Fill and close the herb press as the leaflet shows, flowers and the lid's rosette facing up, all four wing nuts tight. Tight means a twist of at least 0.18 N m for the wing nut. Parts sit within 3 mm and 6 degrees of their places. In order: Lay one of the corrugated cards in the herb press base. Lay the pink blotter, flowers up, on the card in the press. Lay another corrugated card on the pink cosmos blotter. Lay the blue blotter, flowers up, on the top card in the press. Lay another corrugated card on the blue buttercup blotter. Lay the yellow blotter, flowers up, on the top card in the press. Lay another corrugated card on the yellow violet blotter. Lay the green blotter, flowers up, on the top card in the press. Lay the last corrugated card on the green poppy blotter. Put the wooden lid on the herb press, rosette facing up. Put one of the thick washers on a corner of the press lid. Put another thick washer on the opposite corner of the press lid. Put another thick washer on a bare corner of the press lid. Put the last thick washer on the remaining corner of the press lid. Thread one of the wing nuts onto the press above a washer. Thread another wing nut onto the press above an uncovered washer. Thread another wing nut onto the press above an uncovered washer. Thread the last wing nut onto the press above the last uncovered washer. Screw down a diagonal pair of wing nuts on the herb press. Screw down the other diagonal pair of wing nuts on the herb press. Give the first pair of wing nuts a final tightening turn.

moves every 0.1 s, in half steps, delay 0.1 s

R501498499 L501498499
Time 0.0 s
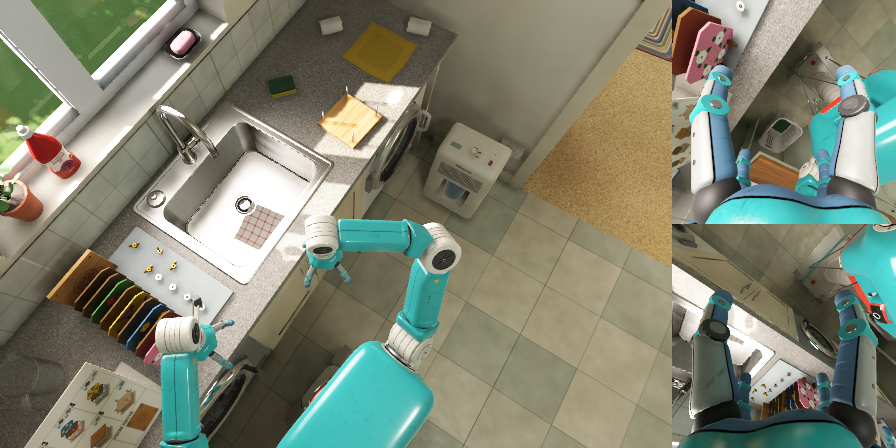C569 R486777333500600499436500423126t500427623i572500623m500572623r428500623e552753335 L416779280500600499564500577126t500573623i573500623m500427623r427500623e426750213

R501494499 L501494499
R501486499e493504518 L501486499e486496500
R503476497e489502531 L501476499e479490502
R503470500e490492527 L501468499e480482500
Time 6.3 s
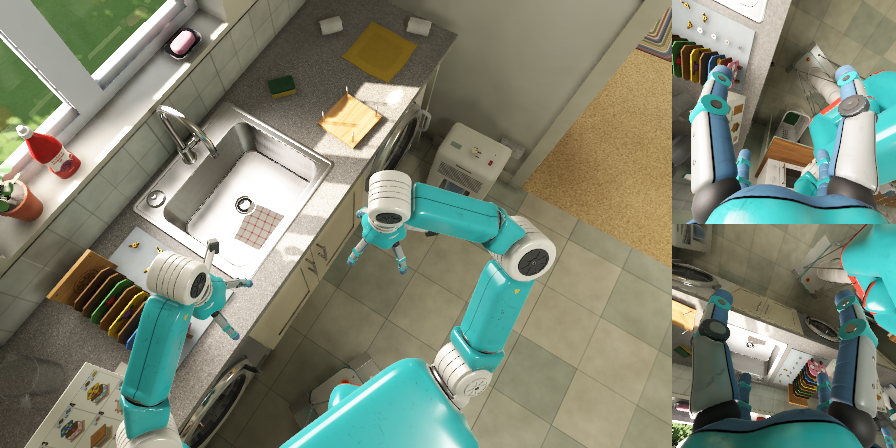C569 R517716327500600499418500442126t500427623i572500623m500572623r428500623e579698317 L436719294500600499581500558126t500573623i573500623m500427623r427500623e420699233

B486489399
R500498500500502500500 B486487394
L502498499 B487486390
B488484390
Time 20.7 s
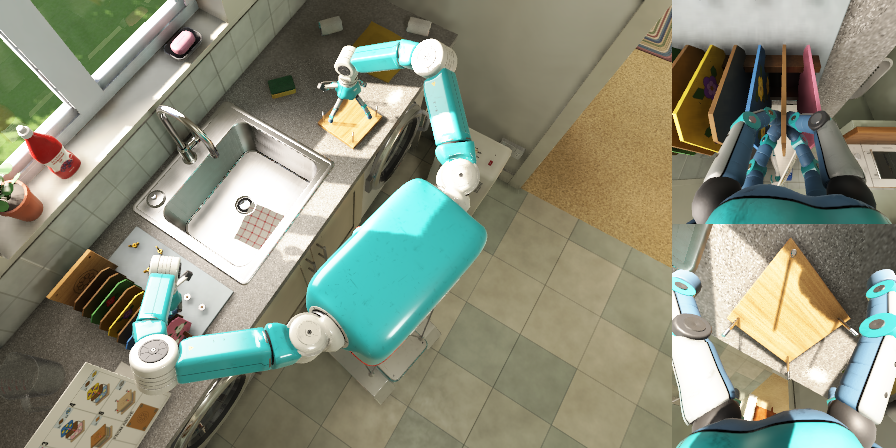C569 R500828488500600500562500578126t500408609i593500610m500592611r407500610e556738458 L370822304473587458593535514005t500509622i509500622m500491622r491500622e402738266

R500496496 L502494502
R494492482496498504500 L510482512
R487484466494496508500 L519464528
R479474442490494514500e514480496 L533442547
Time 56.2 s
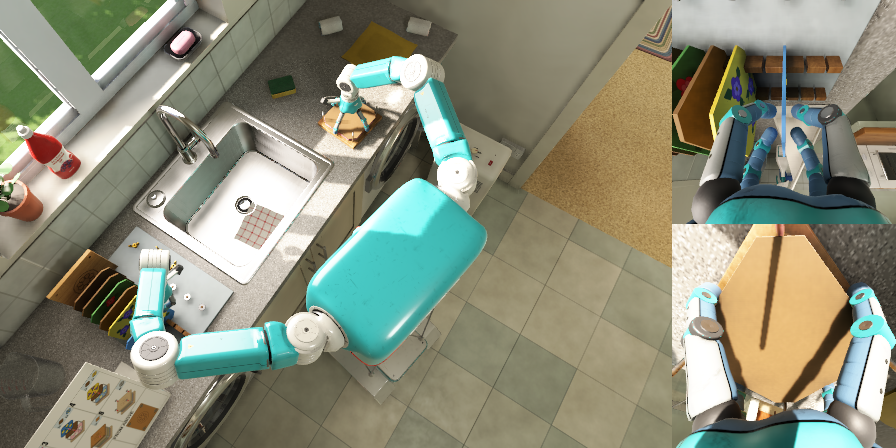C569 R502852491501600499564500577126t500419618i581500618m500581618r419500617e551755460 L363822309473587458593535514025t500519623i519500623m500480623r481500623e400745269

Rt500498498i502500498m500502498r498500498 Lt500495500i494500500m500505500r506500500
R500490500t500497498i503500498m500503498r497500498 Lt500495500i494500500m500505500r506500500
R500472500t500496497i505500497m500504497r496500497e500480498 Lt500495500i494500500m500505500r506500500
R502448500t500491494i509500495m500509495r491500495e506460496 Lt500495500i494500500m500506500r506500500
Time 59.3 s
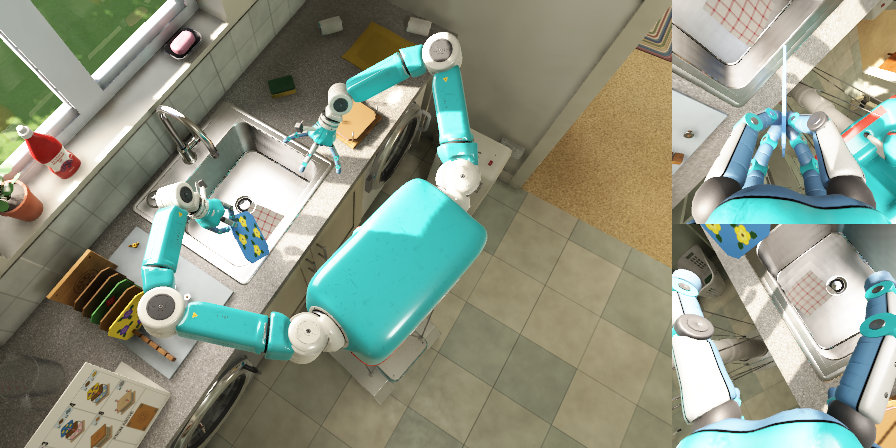C569 R472803422458580457526556579126t500407610i592500611m500592611r408500610e560732457 L417799367544590502541478588003t500508622i508500623m500492622r492500623e400742294

R474474429488492516500 L590484584521448472500e500508510
R483480454492494512500 L584486578519452474500e502504514
R493488476 L567488562514464480500
R498496492 L547490543510474486500
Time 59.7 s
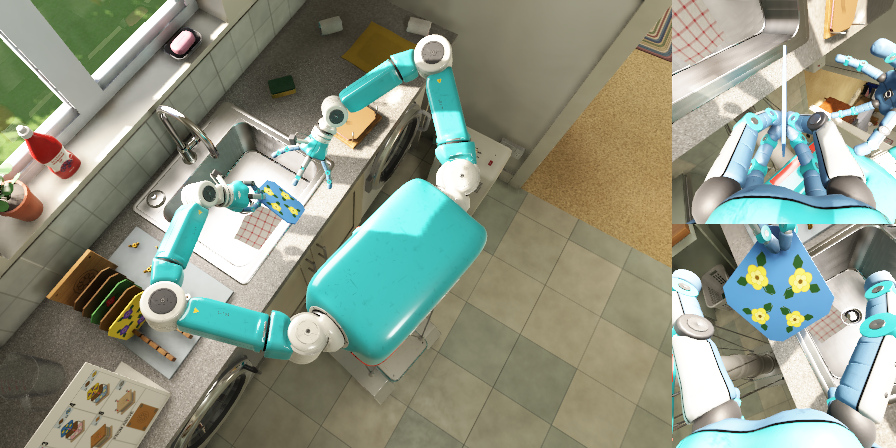C569 R465798406452570447513566574126t500407610i592500611m500592611r408500610e555734456 L438796388554576536496460592003t500508622i508500623m500492622r492500623e401743297

L524494521506486492500
L508496504
Li477501484r523501483
Li477501484r523501483
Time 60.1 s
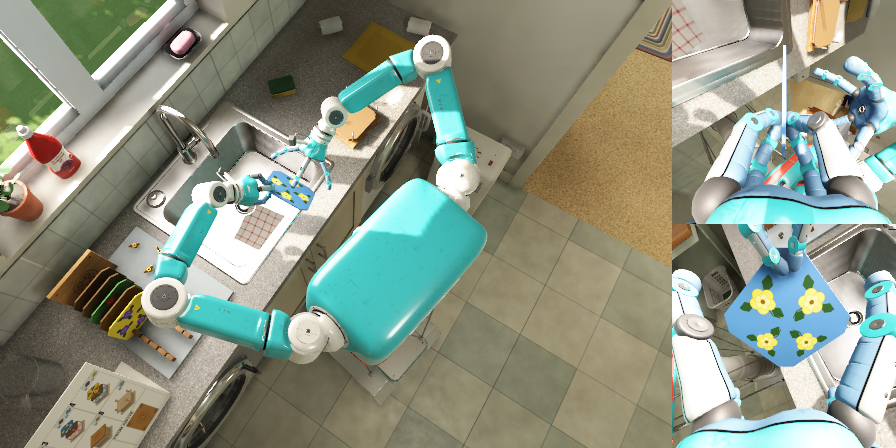C569 R465798405452569447513566574126t500407610i592500611m500592611r408500610e554734456 L443795392554572543486457589003t500508622i508500623m500492622r492500623e401743299

Li477501484r523501483
Li477501484r523501484
Li477501484r523501484
Li477501484r523501484
R500498498 Li477501484r523501484
R492508492 Li477501484r523501484
R482520482498502500500 Li477502484r523502484
R473534471498502498500 Li477502484r523502484
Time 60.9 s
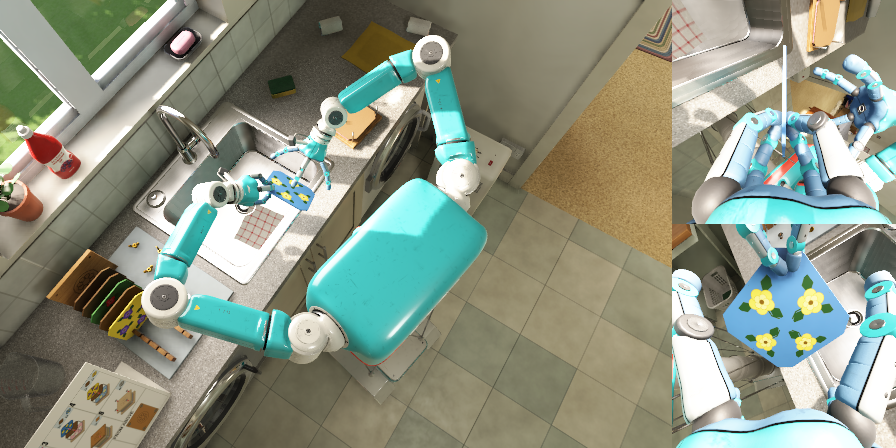C569 R464799405452569447513566574126t500407610i592500611m500592611r408500610e553734456 L443795392554572543486457589003t500508622i508500623m500492622r492500623e401743299

R467542467498502498500 Li477502484r523502484
R471536471 Li477502484r523502484
R481526478 Li477502484r523502484
R490512486500500500500 Li477502484r523502484
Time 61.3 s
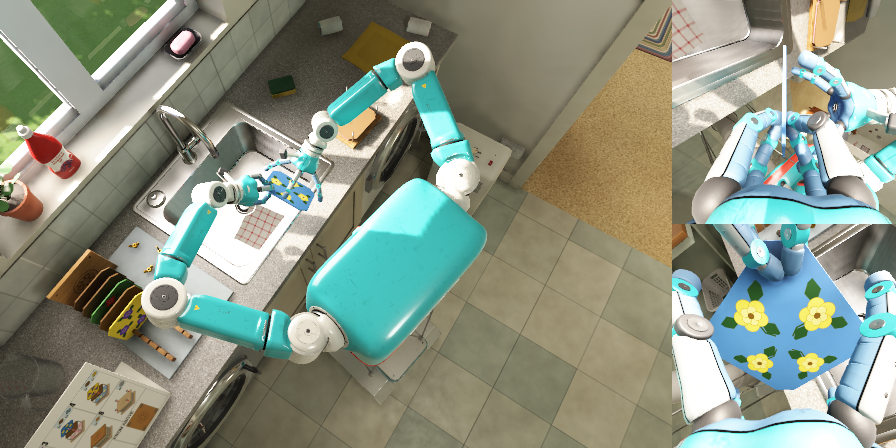C569 R457807399452569446514567573126t500407610i592500611m500592611r408500610e543738454 L443795392554572543486457589003t500508622i508500623m500492622r492500623e401743299

R498502494 Li477502484r523502484
Li477502484r523502484
Li477502484r523502484
Li477502484r523502484
Li477502484m499521485r523502484
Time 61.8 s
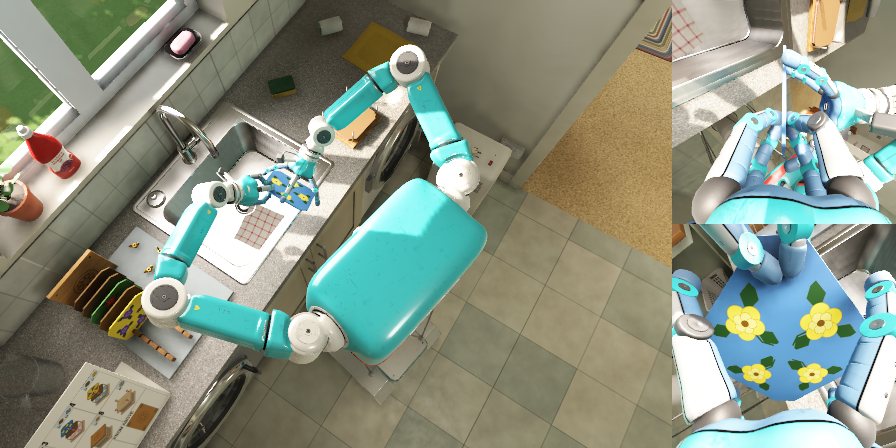C569 R456809398452569446514567573126t500407610i592500611m500592611r408500610e540739453 L443795392554572543486457589003t500508622i508500623m500492622r492500623e401743299

Rt500510507i491500506m500491506r509500506 Li477502484m499521485r523502484
Rt500513509i488500508m500488508r512500508 Li477502484m499521485r523502484
Rt500514509i488500508m500488508r512500508 Li477502484m499521485r523502484
Rt500507505i492500506m500492506r509500506 Li477502484m499521485r523502484
Rt500502501i496500502m500496502r505500502 Li477502484r523502484
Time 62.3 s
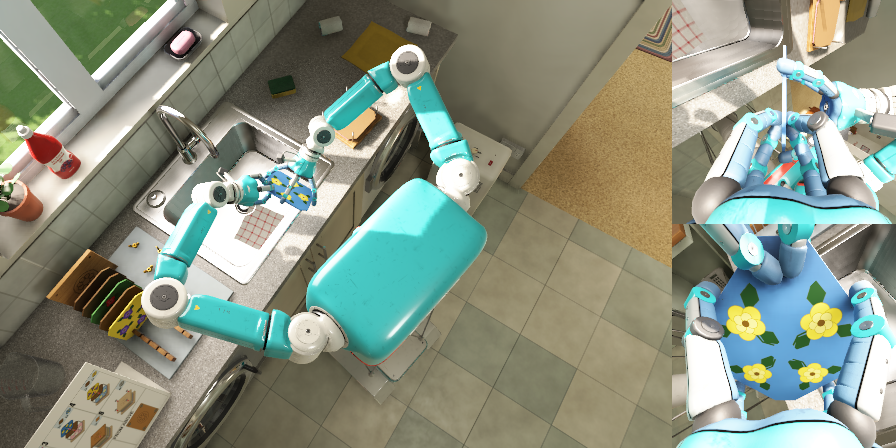C569 R456809398452569446514567573126t500419618i582500618m500582618r418500618e540739453 L443795392554572543486457589003t500508622i508500623m500492623r492500623e401743299

Rt500504502i491500504m500491504r508500504 Li477502484r523502484
Rt500506502i490500504m500490504r509500504 Li477502484r523502484
Li477502484m499522485r523502484
Li477502484m499522485r523502484
Li477502484m499522485r523502484
Li477502484m499522485r523502484
Rt500506503 Lt500492496i488501493m500512493r513501493
Lt500499500i499500500m500501500r501500500
Lt500502500i501500500m500499500r499500500
Lt500503500i502500500m500498500r497500500
Lt500504499i503500499m500497499r497500499
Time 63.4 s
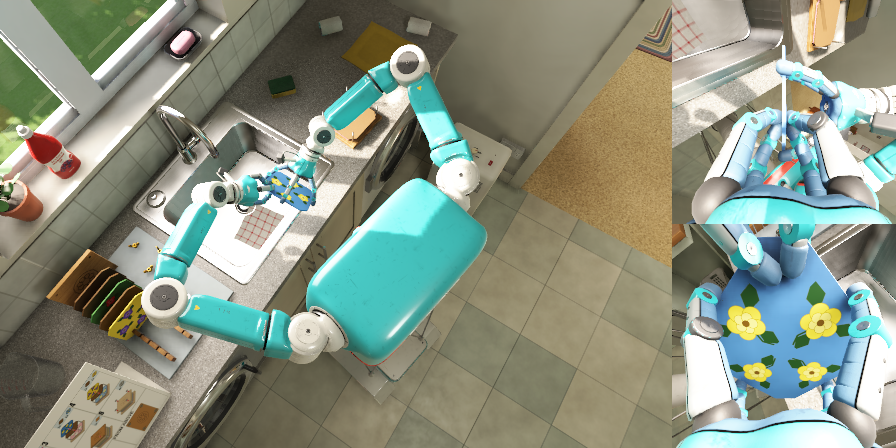C569 R456809398452569446514567573126t500420618i580500618m500580619r420500618e540739454 L443795392554572543486457589007t500510623i510500624m500490623r490500624e401743299

Lt500508499i509500499m500492499r491500499
Lt500510500i512500499m500489500r488500499
Lt500507501i510500500m500490500r491500500
Li505500501m500495501r495500501
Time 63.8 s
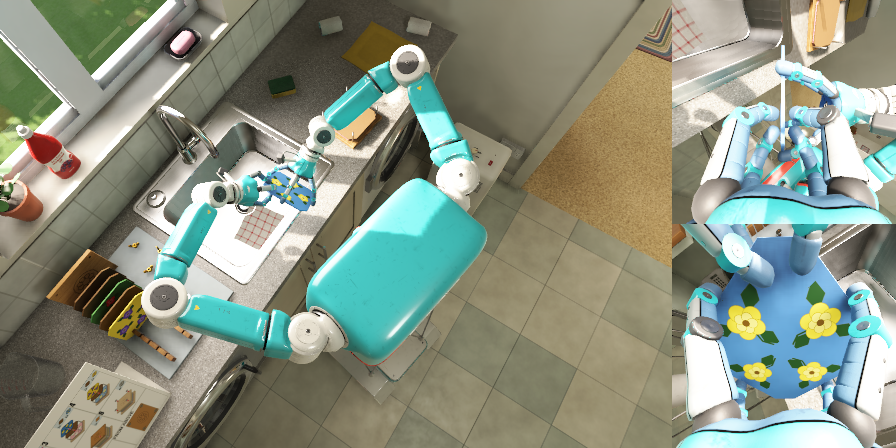C569 R456809398452569446514567573126t500420618i580500618m500580619r420500618e540739454 L443795392554572543486457589024t500519623i518500622m500482623r482500622e401743299

Li501500501
L496490494
L484476484i499500500m500501500
L465462469500504504500
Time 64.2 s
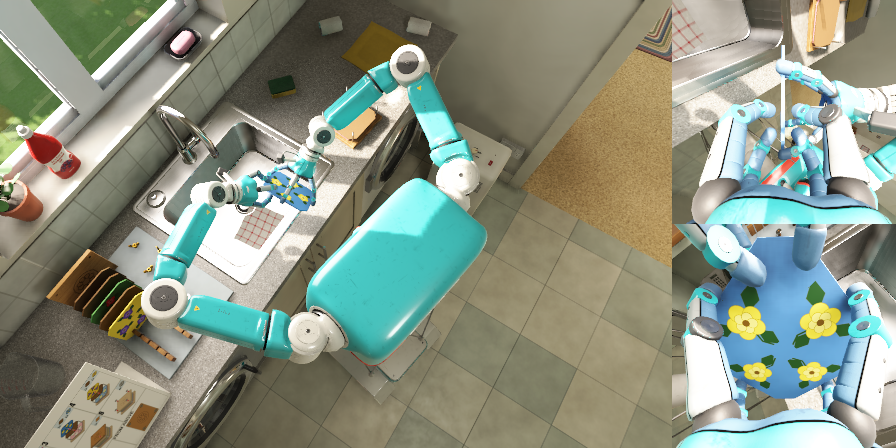C569 R456809398452569446514567573126t500420618i580500618m500580619r420500618e540739453 L442794392554572543486457589029t500521623i521500623m500479623r479500623e401743298

L443452457496510506500
R508498508502500498500i492499503m500492503r509499504 L423462446492522512500
R517502528504502494500 L409488442486538520500
R529508557508506490500 L401510440481546526500
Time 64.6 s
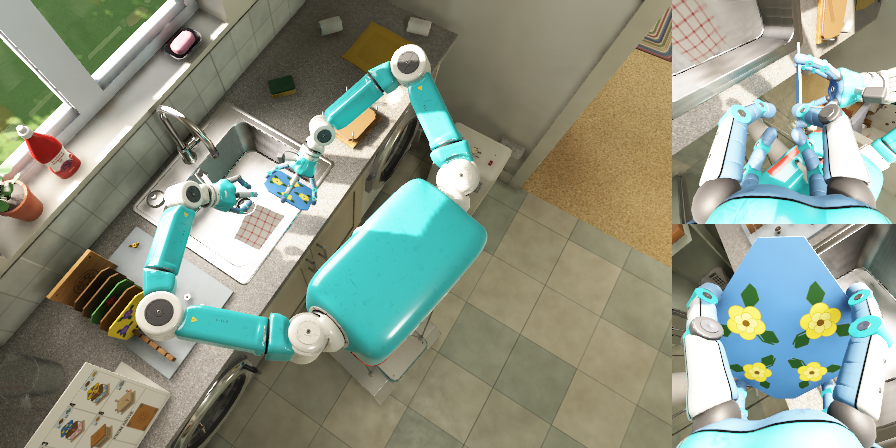C569 R457809399453570447515566574126t500420618i580500618m500580618r420500618e541739454 L428786382554578534500460592028t500521624i521500623m500479623r479500623e400741291

R542516585514510484500e538478507 L399516440481550528500e503496524
R552518601516510478500e542476505 L401516440481550526500e505494528
R556518609519510476500e542480505 L401514438479550528500
R555520613519512476500e540486505 L399516438479550528500
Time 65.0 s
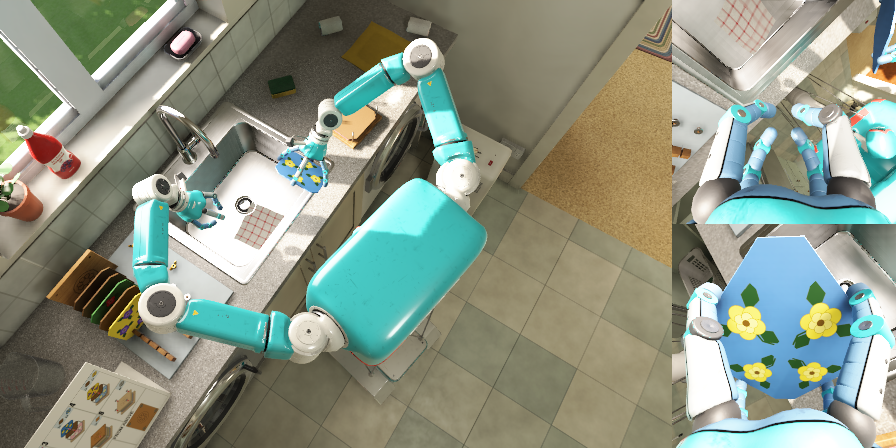C569 R466813418459581458528555578126t500420618i580500618m500580618r420500619e549735455 L405791368544590503540477589028t500521624i521500623m500479623r479500623e401741295

R555520615518512478500t500506503i492499504r509499504e534490505 L399516438479550528500
R557520613518512478500i492499504r509499504e528492503 L401516438481550528500
R556520611519510476500i492499504r509499504e520496502 L403514440481550528500
R556520609519510476500i492499504r508499504e512500502 L403516438481550528500
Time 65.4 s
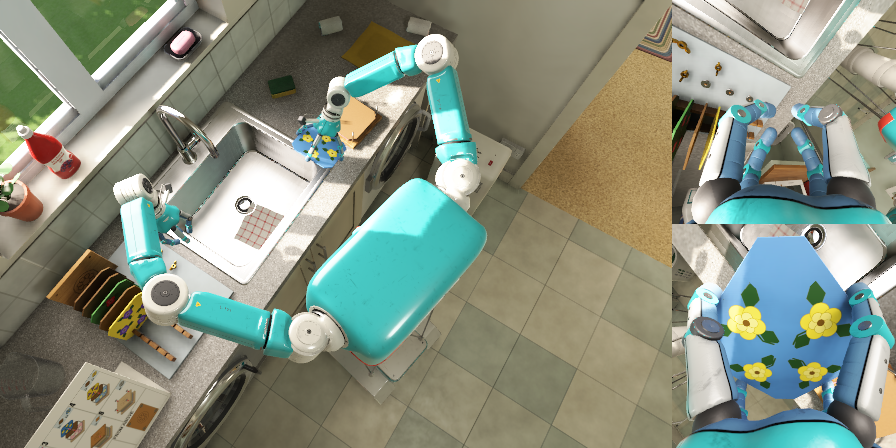C569 R479819444471592472543538582126t500420619i581500618m500580618r420500619e557733456 L383795354522595477573500569028t500521624i521500623m500479623r479500623e402740300

R555520611519512476500i492499504r508499504e506502502 L401516438481552528500
R555520611518512478500i492499504r508499504e500506502 L403518438481550526500
R555522611520512478500i492499503r509499503 L403520436481548526500
R554522607518510478500i492499503r508499503e496526508 L413532438483542524500
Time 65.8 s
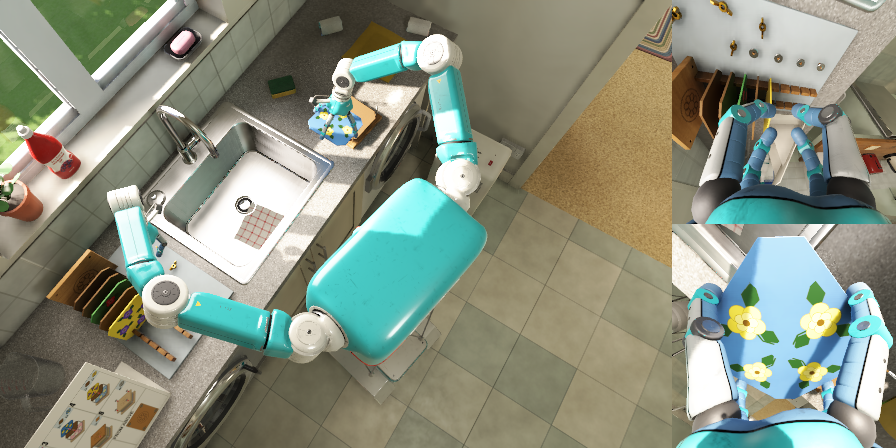C569 R491824469486598487555519581126t500420619i581500618m500580618r420500619e559733457 L360799340492592461590523536028t500521624i521500623m500479623r479500623e402741299

R552526603518510478500i492499504r508499503e494534510 L427550440488532518500
R540532583514508482500i492499504m501492504r508498504 L447556451494520510500
R521540546508504490500i492498504m501492504r508498504 L469548465
R510534516504502496500i492498504m501492504r508498504 L486530480500502502500
